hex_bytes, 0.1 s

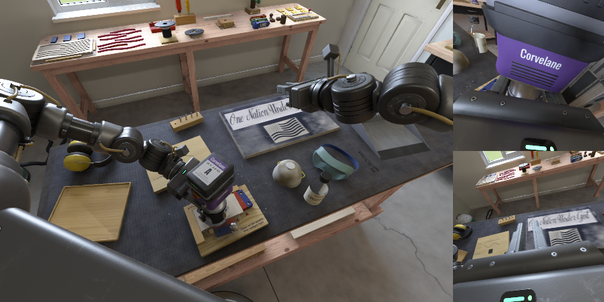R 161 336 506, -39 42 82, 90 0 43, 17. L -31 525 272, 82 25 -52, -54 -1 -84, 61. Base. Head 20 50. Camera 669, 0 77 64, 100 0 0

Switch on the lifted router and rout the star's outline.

800800800800800800D797FD8017F380080080088B800800800800800
